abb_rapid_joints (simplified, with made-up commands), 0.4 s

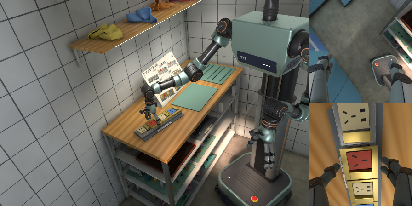R joints 29 21 59 19 -89 76, 550 -421 50, 0 0 -100, 6 -100 0, 97, tips 0 -58 145, 12 56 146, -12 56 146. L joints -12 5 135 5 -105 72, 385 248 168, 29 0 -96, -35 -93 -11, 126, tips 0 75 145, 12 -74 147, -12 -74 147. Torso joints 837. Base. Camera 1070 674 1011, -37 -74 -56, -83 53 -15
T_ROB_R: MoveAbsJ [28.8,21.2,58.6,18.7,-89.1,75.6], v10, fine, tool0;
T_ROB_R: g_MoveTo 97.3;
T_ROB_R: Set_thumb [0.0,-58.0,145.0];
T_ROB_R: Set_index [11.5,56.4,146.5];
T_ROB_R: Set_middle [-11.5,56.4,146.3];
T_ROB_L: MoveAbsJ [-12.1,5.0,135.0,4.5,-105.5,72.3], v10, fine, tool0;
T_ROB_L: g_MoveTo 126.1;
T_ROB_L: Set_thumb [0.0,75.1,145.4];
T_ROB_L: Set_index [11.5,-74.1,146.5];
T_ROB_L: Set_middle [-11.5,-74.1,146.5];
Set_torso [836.7];
Set_base [0.0,0.0,0.0];

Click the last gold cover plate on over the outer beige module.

T_ROB_R: MoveAbsJ [18.6,25.1,78.7,24.2,-98.2,71.2], v300, fine, tool0;
T_ROB_R: g_MoveTo 98.0;
T_ROB_R: Set_thumb [0.0,-58.9,144.9];
T_ROB_R: Set_middle [-11.5,57.4,146.2];
T_ROB_L: MoveAbsJ [-12.2,5.0,135.1,4.5,-105.5,72.3], v10, fine, tool0;
Set_base [0.1,0.0,0.0];
